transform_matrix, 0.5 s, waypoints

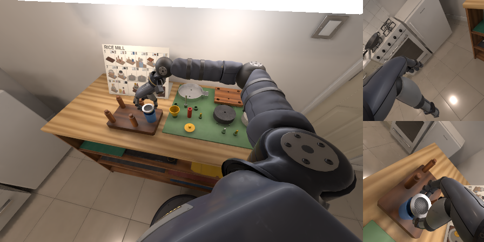R 561 -141 123, 0 0 -100, 52 86 0, 54, tips 15 12 124, 24 81 126, 6 82 125, -10 41 59, -21 41 54. L 300 500 200, 0 0 -100, -88 -48 0, 96, tips 15 12 123, 21 -106 124, 4 -106 125, -13 -107 122, -28 -104 102. Base. Head -34 52. Camera 113 -42 552, 52 -35 -78, -56 -83 0
right matrix: -0.855 0.518 0.004 0.561 0.518 0.855 -0.004 -0.141 -0.005 -0.001 -1.000 0.123; gripper: 0.054; thumb: 0.015 0.012 0.124; index: 0.024 0.081 0.126; middle: 0.006 0.082 0.125; ring: -0.010 0.041 0.059; little: -0.021 0.041 0.054
left matrix: 0.482 -0.876 -0.002 0.300 -0.876 -0.482 -0.003 0.500 0.002 0.003 -1.000 0.200; gripper: 0.096; thumb: 0.015 0.012 0.123; index: 0.021 -0.106 0.124; middle: 0.004 -0.106 0.125; ring: -0.013 -0.107 0.122; little: -0.028 -0.104 0.102
base: 0.000 0.000 0.000
head: -0.589 0.900

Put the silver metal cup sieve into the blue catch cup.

right matrix: -0.855 0.518 -0.030 0.560 0.519 0.855 0.000 -0.141 0.025 -0.016 -1.000 0.114; gripper: 0.039; thumb: 0.016 0.018 0.124; index: 0.024 0.078 0.125; middle: 0.006 0.079 0.125
